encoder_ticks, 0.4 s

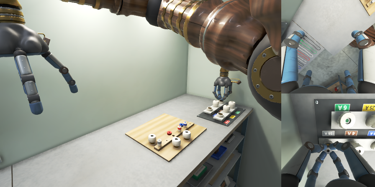R joints 84 98 -115 83 102 -66 -50, 543 -757 75, -1 0 -100, 70 71 0, 20, tips 0 -20 178, 20 -1 178, 1 20 177, -20 0 178. L joints -31 109 78 108 -111 -95 10, 578 453 391, 0 0 -100, 0 -100 0, 195, tips 0 110 179, 110 0 179, 0 -110 179, -110 0 179. Torso joints 314. Base. Camera 95 468 501, 74 -61 -30, -65 -76 -5
3004,3167,737,2997,3208,1293,1478,20,0,-20,178,20,-1,178,1,20,177,-20,0,178,1696,3285,2937,3274,780,966,2164,195,0,110,179,110,0,179,0,-110,179,-110,0,179,314,0,0,2048

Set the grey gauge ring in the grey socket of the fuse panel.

3005,3165,736,2999,3203,1297,1481,5,0,-11,174,6,-1,171,0,7,170,-7,0,171,1696,3285,2937,3274,780,966,2164,195,0,110,179,110,0,179,0,-110,179,-110,0,179,314,0,0,2048
